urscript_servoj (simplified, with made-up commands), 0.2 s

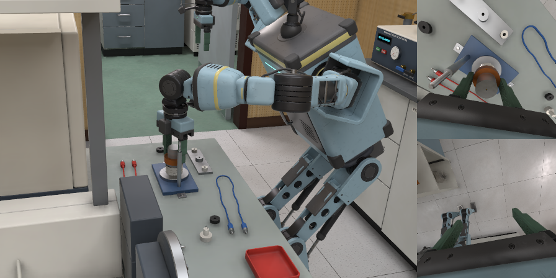R joints 60 115 -6 127 123 -96 31, 305 -421 215, 0 0 -100, 0 -100 0, 110. L joints 138 40 -109 85 -77 84 65, 586 260 78, 1 0 -100, -39 92 0, 56. Torso joints 359. Base. Camera 901 1500 716, -29 -86 -42, -95 30 4
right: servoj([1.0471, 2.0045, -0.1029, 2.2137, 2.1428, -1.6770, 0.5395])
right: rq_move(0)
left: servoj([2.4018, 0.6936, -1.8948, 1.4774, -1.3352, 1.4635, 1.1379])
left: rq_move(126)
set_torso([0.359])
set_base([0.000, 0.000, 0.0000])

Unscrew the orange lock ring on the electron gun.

right: servoj([1.0494, 2.0048, -0.1043, 2.2132, 2.1430, -1.6777, 0.5386])
left: servoj([2.4347, 0.6820, -1.9460, 1.4788, -1.3051, 1.4385, 1.6443])
left: rq_move(146)
